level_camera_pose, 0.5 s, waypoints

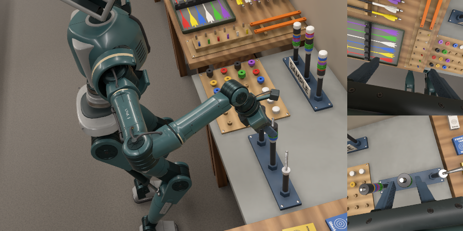R 130 1052 916, 47 88 10, 21 0 -98, 44. L 27 873 1671, 0 100 0, 21 0 -98, 110. Base. Camera 2049, -11 72 69, 99 16 0
R532763479547588510521500402044 L507718668500600500521500402110 B500500500

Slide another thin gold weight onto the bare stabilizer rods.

R517765487547587511521501402044
